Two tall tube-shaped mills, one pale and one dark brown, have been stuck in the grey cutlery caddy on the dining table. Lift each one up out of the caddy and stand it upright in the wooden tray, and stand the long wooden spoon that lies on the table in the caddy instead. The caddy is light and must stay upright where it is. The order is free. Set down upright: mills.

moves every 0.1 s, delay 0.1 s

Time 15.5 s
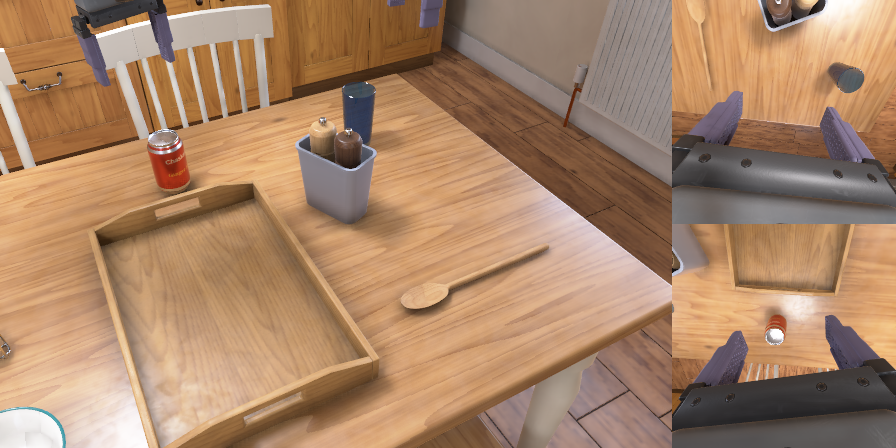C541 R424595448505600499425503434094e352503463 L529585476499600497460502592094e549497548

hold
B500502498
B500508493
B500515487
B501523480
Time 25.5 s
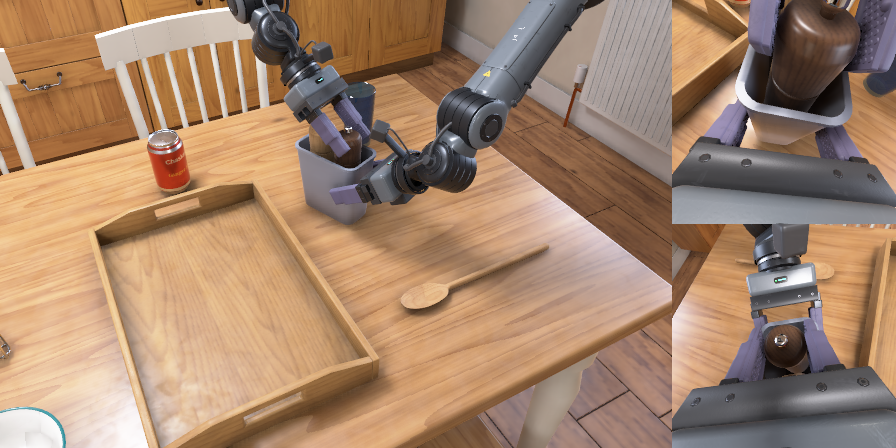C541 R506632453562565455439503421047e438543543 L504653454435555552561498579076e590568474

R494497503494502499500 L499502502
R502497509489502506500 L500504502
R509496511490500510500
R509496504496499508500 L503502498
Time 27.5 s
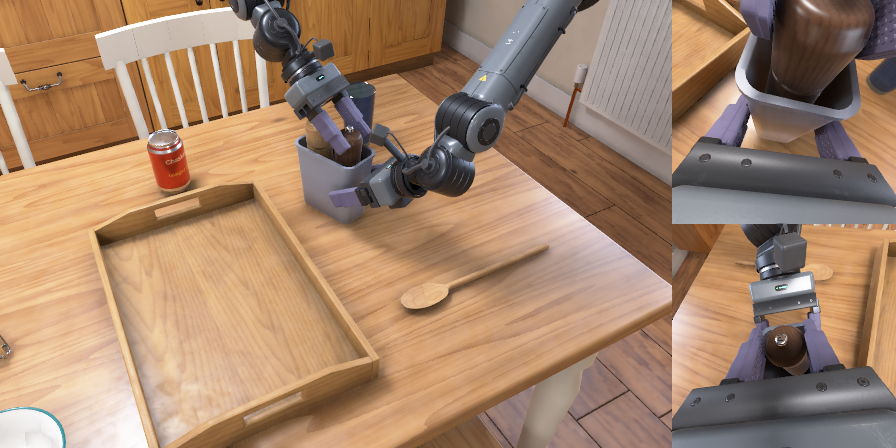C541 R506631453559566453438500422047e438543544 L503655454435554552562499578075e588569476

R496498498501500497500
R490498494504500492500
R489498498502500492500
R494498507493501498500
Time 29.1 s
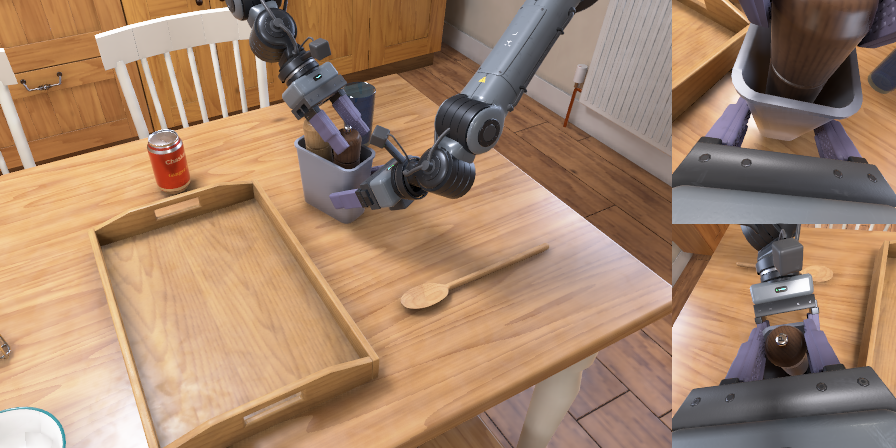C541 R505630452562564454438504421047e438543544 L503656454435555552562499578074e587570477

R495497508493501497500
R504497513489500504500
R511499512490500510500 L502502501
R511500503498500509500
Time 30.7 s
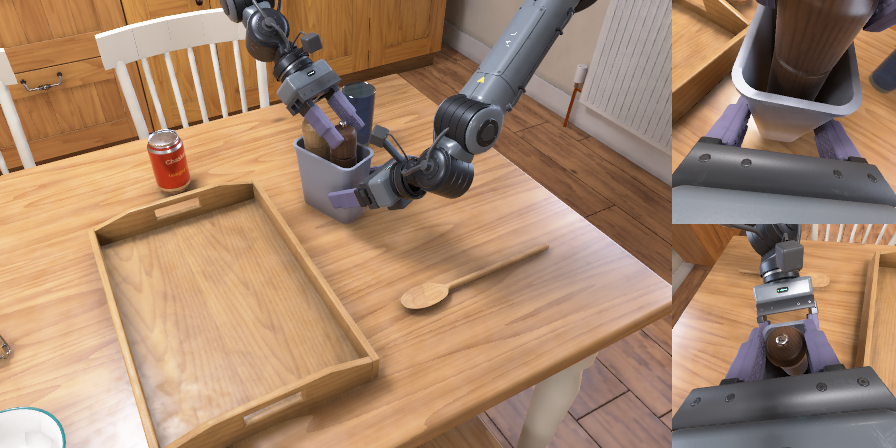C541 R505629456561559448437496422047e435546549 L503656454434554552563501578074e587570477

R504499491507499502500
R499499488510499498500 L500503501500500499500
R498500495505500499500
R500500501
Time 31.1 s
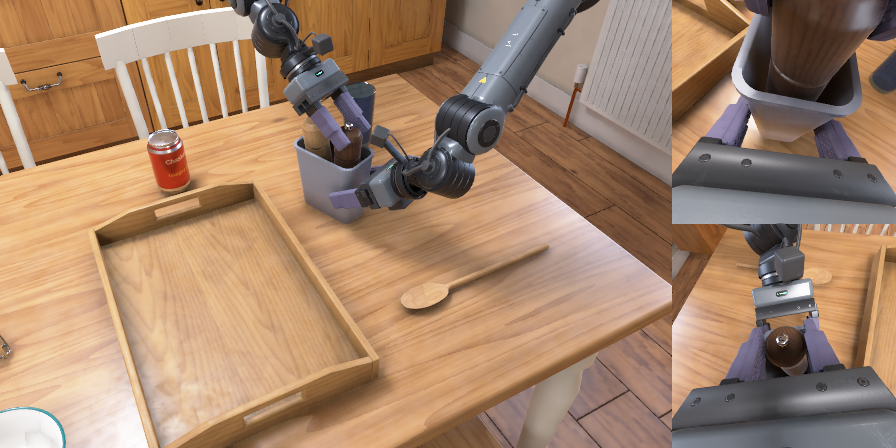C541 R506628452560565453438500421047e437543545 L503656454434555552562500578074e588570477

hold
hold
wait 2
R500491500
R500480500 L501502501
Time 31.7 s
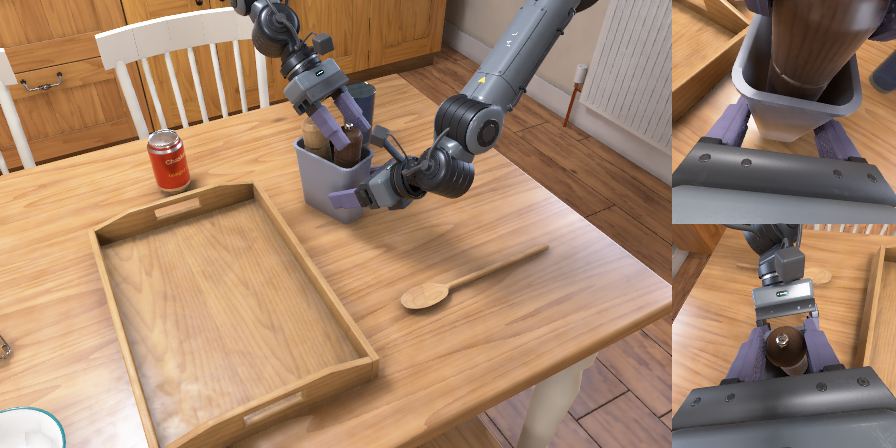C541 R506628453559565453438499421047e437543545 L503656454434555552562500578074e588570477

R500468500
R499460500
R499454500
R500451500 L501503501
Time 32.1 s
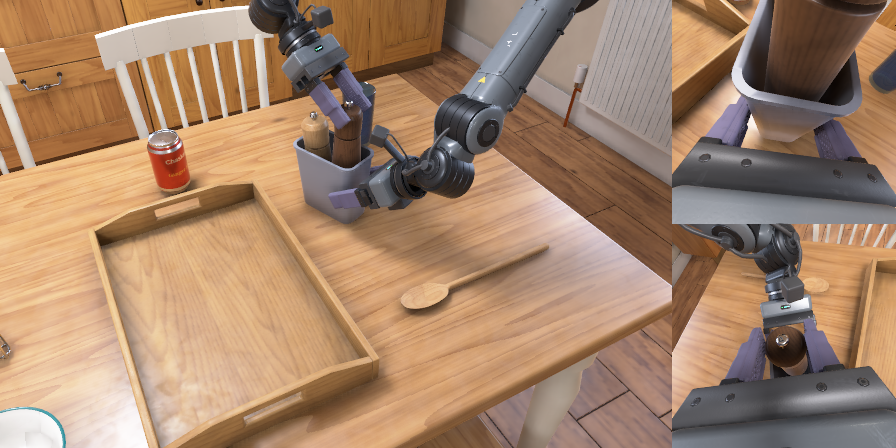C541 R506615453559566453438500422047e435536547 L503656454434555552562500578074e588570477

R500450499
R498451498500501500500e496474508
R484462492500506500500e496480509
R468476485500512500500e495488511
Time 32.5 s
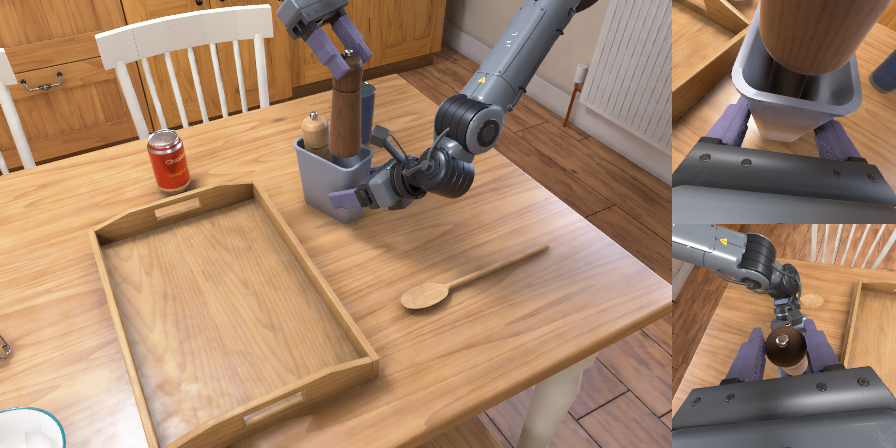C541 R506593452559566453437500422047e432525551 L503656454434555552562500578074e587570477

R459492479500516500500
R456504474500518500500
R460514471500518500500
R464520469500518500500 L501502501
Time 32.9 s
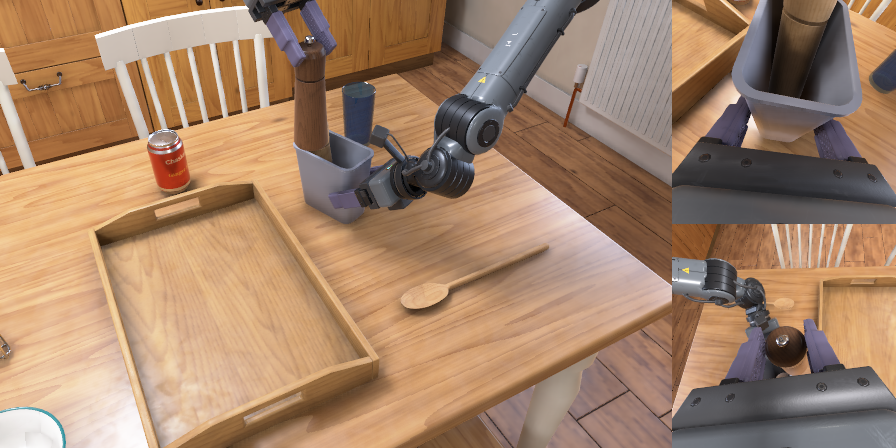C541 R489588443547566441422500438047e431523553 L503656454434555552562500578074e588570477

R469525468499518500500
R473530467499517500500
R476532467500517500500 L501503501
R477531467500516501500
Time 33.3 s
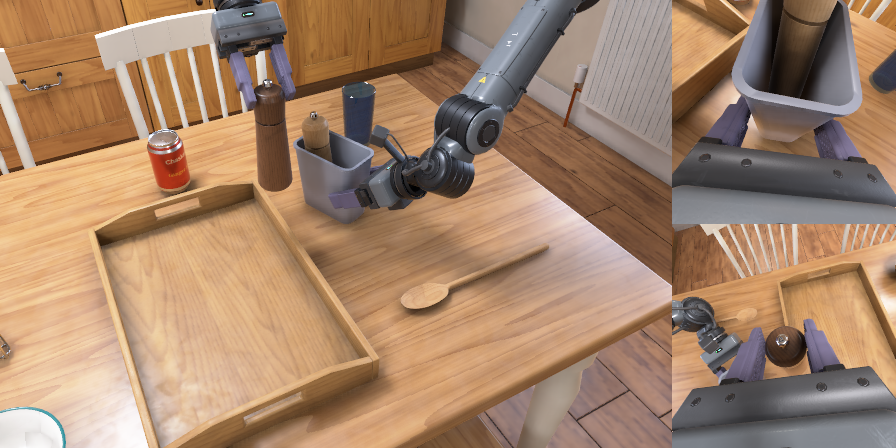C541 R475599429530565430408500461047e435530546 L503656454434555552562500578074e588570476

R479528470500515501500
R481525475500513500500e520514477
R486519481500510500500e517512482
R491512488500507500500e511510490
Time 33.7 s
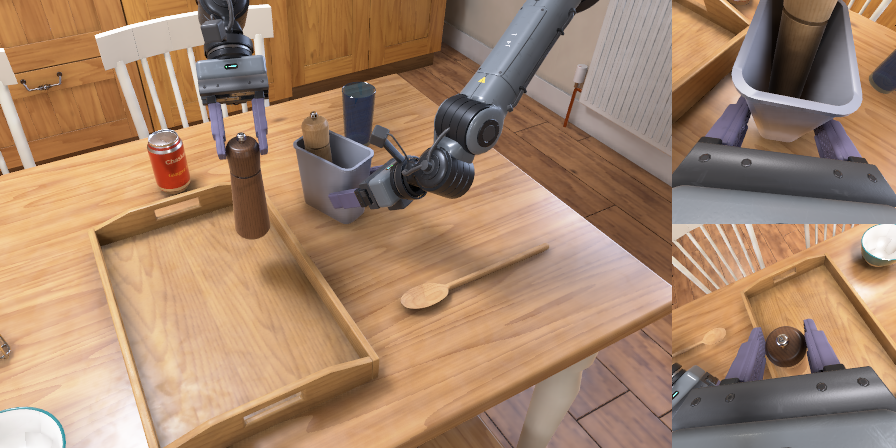C541 R465612415513566426402500483047e444538536 L503656454434554552562500578074e588570477

R496506494e506505494
hold
hold
hold
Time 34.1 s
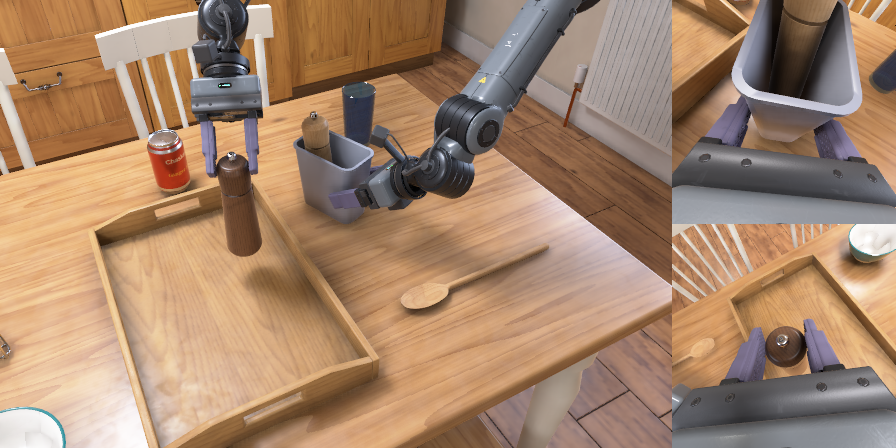C541 R462615412509566425401500489047e447541533 L503656454434554552562500578074e588570476

R500508500
R500516500
R501522501
R500523500
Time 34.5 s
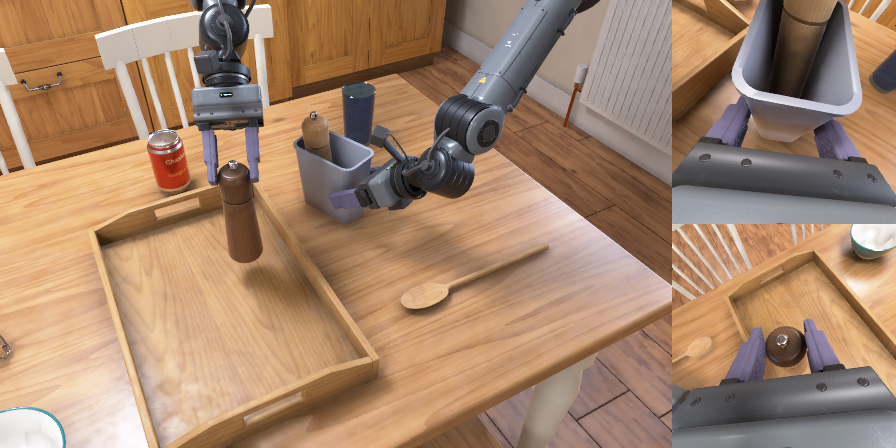C541 R462620411509566425401500489047e448543533 L503656454434554552562500578074e588570476

R500520500
R500515501
R500511500
R500509500501500500525
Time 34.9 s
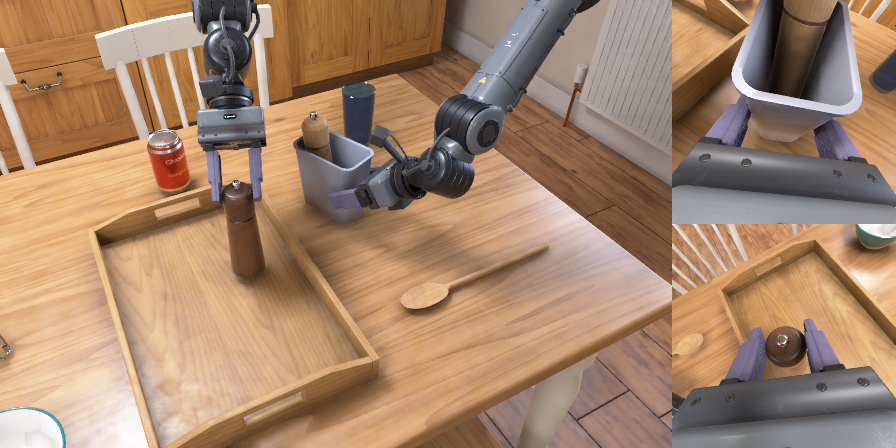C541 R462628411509566425401500489047e450548531 L503656454434554552562500578074e588570476

R500505501
hold
hold
hold
